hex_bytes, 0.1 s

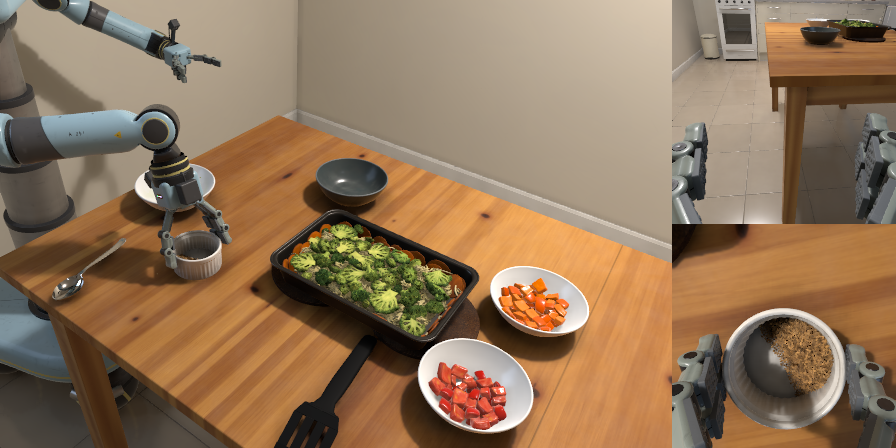R -210 645 775, 25 94 -24, -70 0 -72, 87. L -351 624 1578, 76 7 -65, -65 2 -76, 104. Camera 1418, 3 59 81, 100 -6 0

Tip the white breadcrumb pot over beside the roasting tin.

8127FB77E800800800015800800800800800800000
